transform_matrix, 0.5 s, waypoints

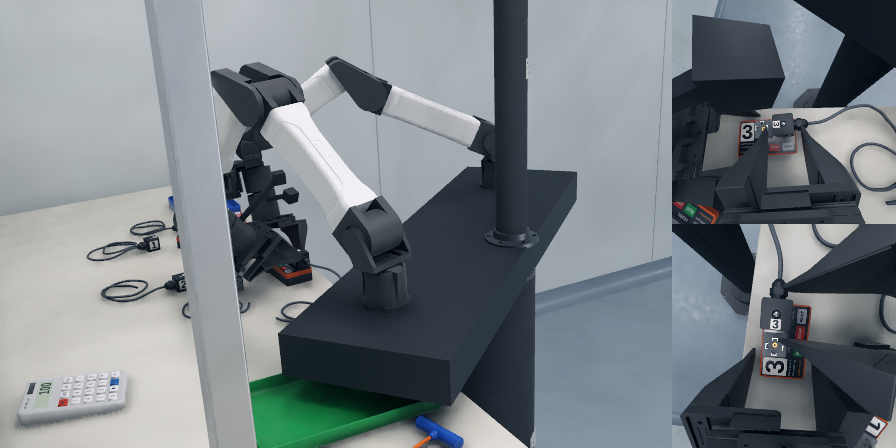R 399 12 22, -24 17 -95, 59 81 0, 75. L 360 44 60, -37 -53 -76, -81 58 -1, 44. Camera -363 1256 588, 43 -84 -32, -90 -43 -7
right matrix: -0.768 0.593 -0.242 0.399 0.567 0.805 0.173 0.012 0.297 -0.004 -0.955 0.022; gripper: 0.075
left matrix: -0.450 -0.812 -0.372 0.360 -0.613 0.584 -0.533 0.044 0.650 -0.011 -0.760 0.060; gripper: 0.044

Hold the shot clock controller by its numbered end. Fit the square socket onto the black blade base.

right matrix: -0.769 0.590 -0.248 0.399 0.565 0.808 0.169 0.011 0.300 -0.010 -0.954 0.029
left matrix: -0.452 -0.811 -0.372 0.360 -0.613 0.585 -0.531 0.046 0.648 -0.011 -0.762 0.069
